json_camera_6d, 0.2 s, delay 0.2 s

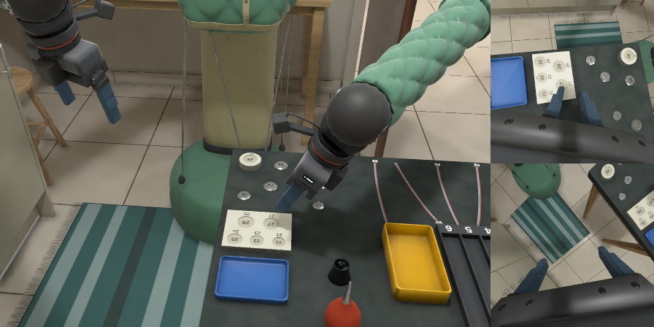R -253 -95 784, 12 65 75, 84 33 -42, 95. L 72 56 816, -41 60 69, 42 -55 72, 31. Camera 600, 0 -80 -61
{"right": {"position": [-0.253, -0.095, 0.784], "rotation": [0.522, -0.684, 0.510, 0.845, 0.333, -0.419], "gripper": 0.095}, "left": {"position": [0.072, 0.056, 0.816], "rotation": [-0.809, -0.587, 0.028, 0.421, -0.546, 0.725], "gripper": 0.031}}

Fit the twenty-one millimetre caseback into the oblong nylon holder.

{"right": {"position": [-0.197, -0.058, 0.788], "rotation": [0.696, -0.661, 0.280, 0.668, 0.453, -0.590], "gripper": 0.095}, "left": {"position": [0.100, 0.046, 0.835], "rotation": [-0.758, -0.562, 0.331, 0.622, -0.469, 0.627], "gripper": 0.031}}
